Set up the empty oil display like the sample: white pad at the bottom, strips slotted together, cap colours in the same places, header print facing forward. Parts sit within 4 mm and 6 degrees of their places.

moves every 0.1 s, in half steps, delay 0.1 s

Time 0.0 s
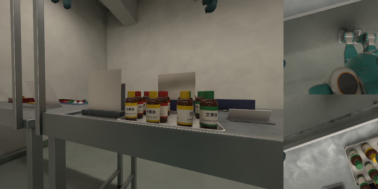C501 R542462283499600500422499563126t500425646i512574647m488574647e595422234 L471449301501600500578499437126t500575645i512426647m488426647e403420289

hold
E492500
E471499
E440499
E407498
E378498
E358498
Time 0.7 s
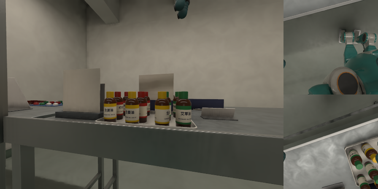C501 R531464291499600500414499551126t500425646i512574647m488574647e591424250 L458451298501600500586499450126t500575645i512426647m488426647e392422276

E348498
E349497
E361497
E384498
E415499
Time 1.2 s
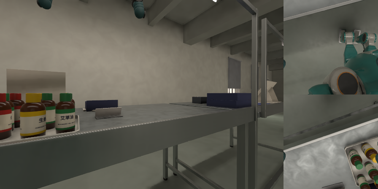C500 R485461293500600499403499477126t500425646i512574647m488574647e556420304 L427448248501600501597499523126t500575645i512426647m488426647e395418186

E450499
hold
hold
hold
hold
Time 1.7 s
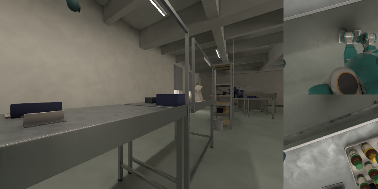C500 R459460283500600499417499444126t500425646i512574647m488574647e522419319 L422447221500600501583499556126t500575645i512426647m488426647e413417152

hold
hold
R522496502506498498500 L522500512496502508500e514482514
R544492504512496496500 L546502524492504514500e528464532
R568488508518492496500 L568506530490506518500e530456542
R582488510522492494500 L576508528492510516500e516464548
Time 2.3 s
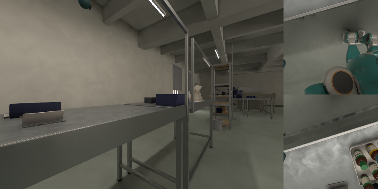C500 R465458284502600505419504442126t500425646i512574647m488574647e525418320 L428447224494600497583507555126t500575645i512426647m488426647e417413155

R584488513524492492500 L566508521496510512500e502478544
R578492513522494492500 L550508513500508506500e494490532
R562494511518496494500 L528504504e492496516
R546496506514498496500
R526498504508498496500
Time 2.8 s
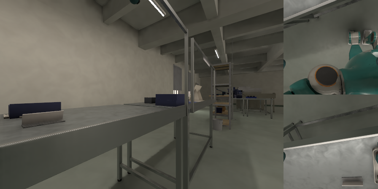C500 R485456287506597524423520440126t500425646i512574647m488574647e537414320 L441448227485599495586515549126t500575645i512426647m488426647e418407164

hold
hold
hold
hold
B501498498
B502496495
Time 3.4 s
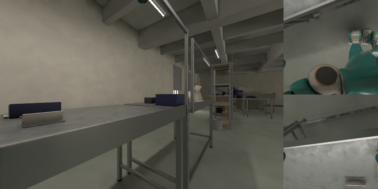C500 R487456288507596527424522440126t500425646i512574647m488574647e539413320 L441449227486599495586515549126t500575645i512426647m488426647e418408164

B503493491
B503489488
B504485484
B506483481
B507480477
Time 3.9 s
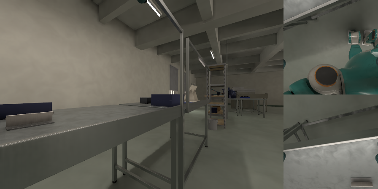C500 R488460289507596527423522440126t500425646i512574647m488574647e540417321 L441452229486599496586515549126t500575645i512426647m488426647e418411166

B508477474
B508475471
B509473469
B510470466
B511468464
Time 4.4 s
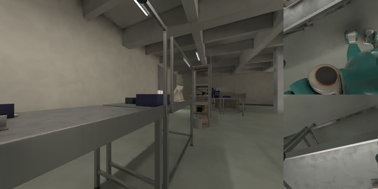C500 R488455290507596527423522440126t500425646i512574647m488574647e540412321 L441448230486599496586515549126t500575645i512426647m488426647e417407167

B511466462
B511464460
B512462458
B512461456
B513461456
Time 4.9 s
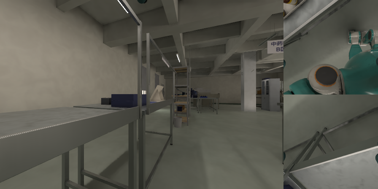C500 R491460293507596526422522441126t500425646i512574647m488574647e543417324 L443452233486599496587515548126t500575645i512426647m488426647e419411171

B513460455
L500500500 B513460455
B512460454
B512460454
B513459454
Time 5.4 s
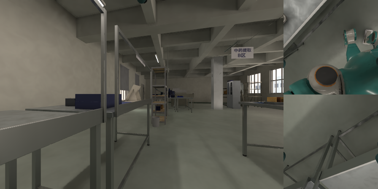C500 R489459291507596526423522441126t500425646i512574647m488574647e542416322 L442451232486599495586515548126t500575645i512426647m488426647e418410169

B513460456
B512461457
B512463458
B512464459
B511466461
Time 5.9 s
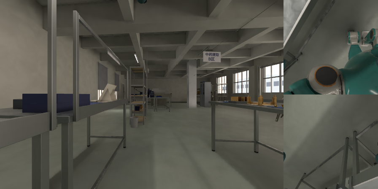C500 R486459291507596526423522441126t500425646i512574647m488574647e538415322 L439451231486599495586515548126t500575645i512426647m488426647e415410168

B510467463
B510469465
B509472468
B509475471
B508477474
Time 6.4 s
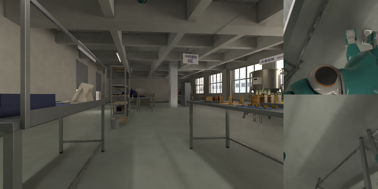C500 R488460290507596526423522440126t500425646i512574647m488574647e539416321 L441452229486599495586515549126t500575645i512426647m488426647e418411166

B507479477
B506482480
B505485483
B504489486
B503492490
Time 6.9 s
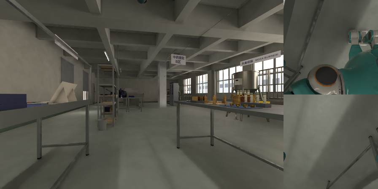C500 R487459287507596526423522440126t500425646i512574647m488574647e539416318 L440451227486599495586515549126t500575645i512426647m488426647e417410164

B502495494
hold
B506498495
B517496488
B529494478
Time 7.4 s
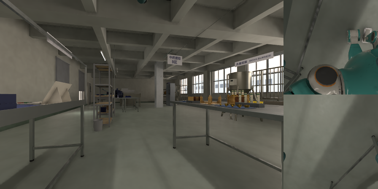C500 R484460286507596527422522441126t500425646i512574647m488574647e536417318 L436452227485599496587515548126t500575645i512426647m488426647e412411165

B541491470
B550488463
B557486458
B561485454
B563484452
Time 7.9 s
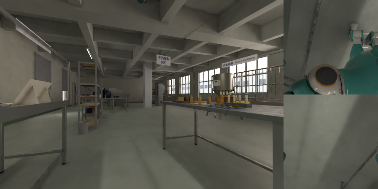C500 R486459294507596527423522440126t500425646i512574647m488574647e538416325 L438451234486599496586515548126t500575645i512426647m488426647e415410172

B563484452
B561485454
B556486458
B549488463
B540491470
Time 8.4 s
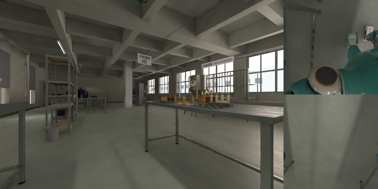C500 R485455290507596526423522441126t500425646i512574647m488574647e537412320 L437447230486599495586515548126t500575645i512426647m488426647e414406167

B529493478
B517496487
B507499495
B505499500
B510498501
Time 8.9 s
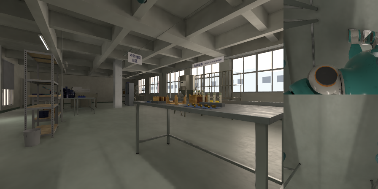C500 R487459289507596526424522439126t500425646i512574647m488574647e538416320 L440452228486599495586515550126t500575645i512426647m488426647e418410165

B518497501
B527495500
B534493500
B540492500
B546491500
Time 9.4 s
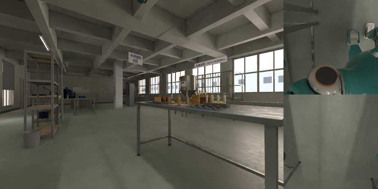C500 R482456287507596527423522440126t500425646i512574647m488574647e534413319 L435448227486599496586515549126t500575645i512426647m488426647e412407164

B552490501
B556489501
B560489501
B564488500
B567487500
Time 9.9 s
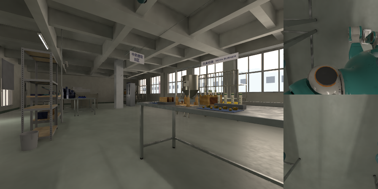C499 R483454293506596527425522438126t500425646i512574647m488574647e534411326 L438447231486599495584515552126t500575645i512426647m488426647e417406168

B569486501
B571486501
B572486501
B572486501
B570487501
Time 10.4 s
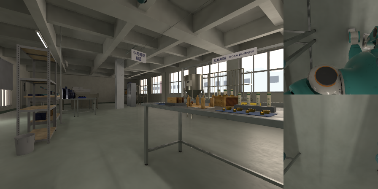C500 R486460288507596527423522440126t500425646i512574647m488574647e538417319 L439452228486599496586515549126t500575645i512426647m488426647e416411165

B569487501
B567487500
B564488500
B560488501
B556489501
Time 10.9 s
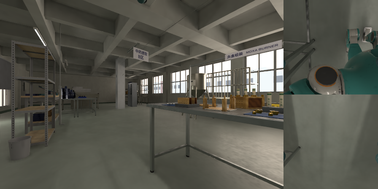C500 R482463291507596526424522439126t500425646i512574647m488574647e534420322 L436455230486599495586515550126t500575645i512426647m488426647e414414167

B551490501
B545491500
B539492500
B533494500
B526495501
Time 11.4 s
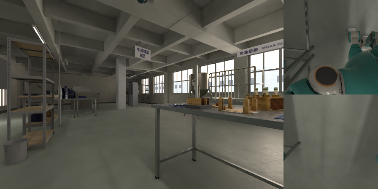C500 R485459289507596526423522440126t500425646i512574647m488574647e537416321 L439451229486599495586515549126t500575645i512426647m488426647e416410166

B519497500
B512498500
B506499500
B503499501
B505499501
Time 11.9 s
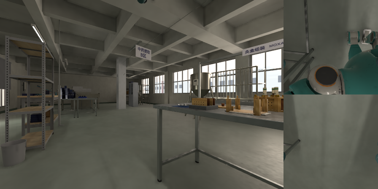C500 R487458288507596526424522439126t500425646i512574647m488574647e539415320 L441451228486599495585515550126t500575645i512426647m488426647e419410164

B510499501
B516498502
B521497503
B525496504
B529496504
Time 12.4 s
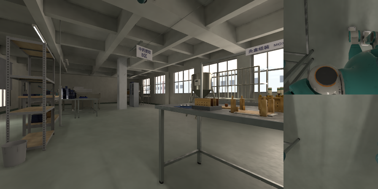C499 R485456290507596527424522439126t500425646i512574647m488574647e537413322 L439448230486599495586515550126t500575645i512426647m488426647e416407167

B533496505
B537495506
B541494506
B545494507
B549494507
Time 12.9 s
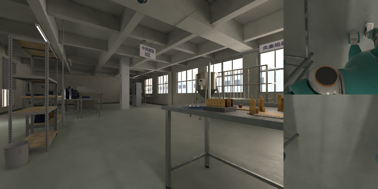C501 R485458290507596527424522439126t500425646i512574647m488574647e537415322 L439450229486599495585515550126t500575645i512426647m488426647e417409166

B552493508
B555493508
B558492509
B561492509
B564492509
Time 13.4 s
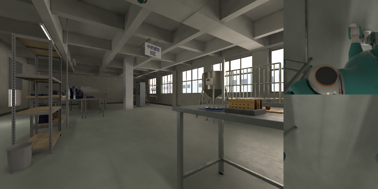C500 R486457290507596527424522439126t500425646i512574647m488574647e537414322 L440449229486599495585515550126t500575645i512426647m488426647e417408166

B566492510
B568491510
B570491511
B572490511
B573490511
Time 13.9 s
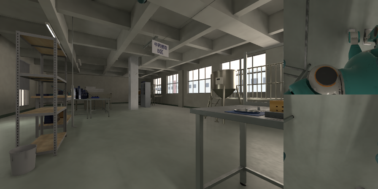C499 R484457294507596527423522440126t500425646i512574647m488574647e536414326 L437450234486599496586515549126t500575645i512426647m488426647e414409172

B574490511
B575491511
B576491511
B576490511
B575490511
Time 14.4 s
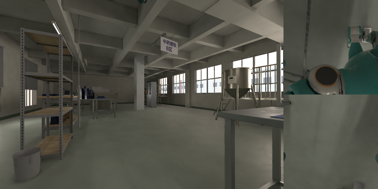C500 R483460294507596527423522440126t500425646i512574647m488574647e535417325 L436452233486599496586515549126t500575645i512426647m488426647e413411171

B575490512
B575490512
B574490511
B573491510
B572491510
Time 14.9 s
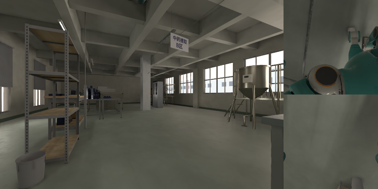C500 R485460292507596527424522439126t500425646i512574647m488574647e536417324 L439452231486599495585515550126t500575645i512426647m488426647e417411168

B570491511
B568491511
B566491510
B563492509
B561492509
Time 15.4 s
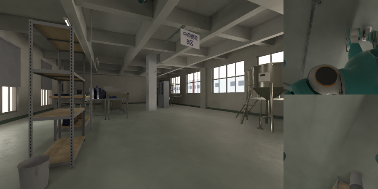C500 R485458291507596527424522439126t500425646i512574647m488574647e536415323 L439451230486599495585515550126t500575645i512426647m488426647e417410167

B558492509
B555493508
B551493508
B548494507
B544494507
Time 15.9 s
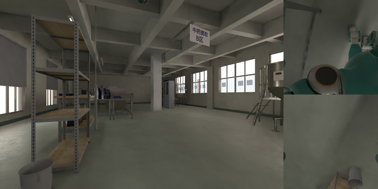C501 R485460289507596526423522440126t500425646i512574647m488574647e537417321 L438453229486599495586515549126t500575645i512426647m488426647e415412166

B541495506
B537495505
B533495505
B528496504
B524497504
